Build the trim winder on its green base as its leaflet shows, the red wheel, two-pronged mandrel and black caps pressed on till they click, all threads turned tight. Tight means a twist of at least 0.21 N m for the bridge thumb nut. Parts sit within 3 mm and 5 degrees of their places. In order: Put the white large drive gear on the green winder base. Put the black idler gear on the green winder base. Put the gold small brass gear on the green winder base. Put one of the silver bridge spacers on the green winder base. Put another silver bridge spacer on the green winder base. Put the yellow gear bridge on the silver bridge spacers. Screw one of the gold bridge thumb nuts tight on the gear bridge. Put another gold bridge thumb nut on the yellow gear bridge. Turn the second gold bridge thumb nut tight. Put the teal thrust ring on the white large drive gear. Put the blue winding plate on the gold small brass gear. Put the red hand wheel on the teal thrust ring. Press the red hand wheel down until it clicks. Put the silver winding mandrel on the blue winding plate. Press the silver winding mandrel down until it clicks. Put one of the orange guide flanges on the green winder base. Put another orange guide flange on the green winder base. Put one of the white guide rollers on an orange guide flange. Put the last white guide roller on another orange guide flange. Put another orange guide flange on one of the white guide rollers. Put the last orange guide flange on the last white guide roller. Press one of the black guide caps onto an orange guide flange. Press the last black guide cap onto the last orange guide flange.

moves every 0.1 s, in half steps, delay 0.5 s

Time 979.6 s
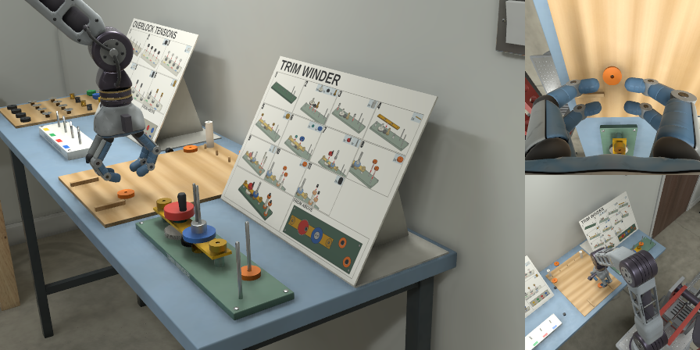C520 R427613563500600500585500552031t519476631i518524631m482524631r482476631e361486540

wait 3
R500514500
R500528502
R500534502
R500530500
R500524500
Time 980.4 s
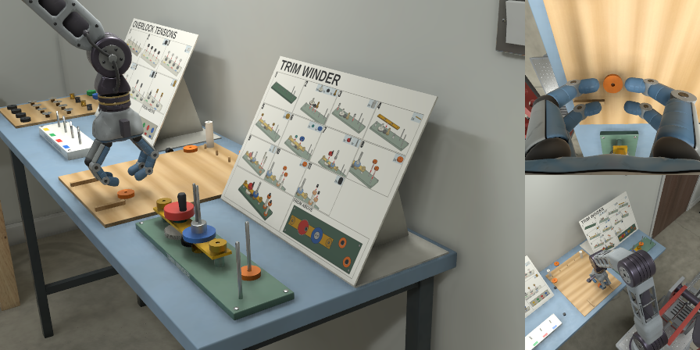C520 R427615565500600500585500552031t519476631i518524631m482524631r482476631e362487541

R498518500
R500510500
R500504500
hold
hold
